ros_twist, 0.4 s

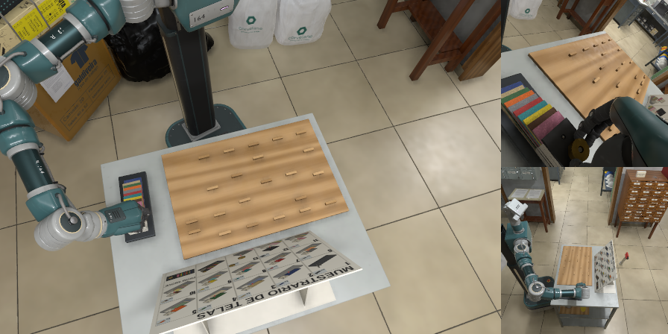R 440 -424 80, -1 -1 -100, -3 100 -1, 20, tips 14 27 124, 24 63 126, 6 62 125, -10 43 56, -22 42 51. Base. Camera 799 -317 946, -35 25 -90, 53 85 3

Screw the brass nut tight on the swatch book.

twist: {linear: {x: 0.004, y: 0.005, z: -0.002}, angular: {x: 0.01, y: 0.01, z: 1.78}}
gripper: {position: 0.026}
thumb: {thumb_x: -0.004, thumb_y: -0.024, thumb_z: 0.003}
index: {index_x: 0.003, index_y: 0.019, index_z: 0.003}
middle: {middle_x: 0.000, middle_y: 0.017, middle_z: 0.003}
ring: {ring_x: 0.000, ring_y: 0.000, ring_z: 0.000}
little: {little_x: 0.000, little_y: 0.000, little_z: 0.000}
cmd_vel: {linear: {x: 0.000, y: 0.000}, angular: {z: 0.000}}
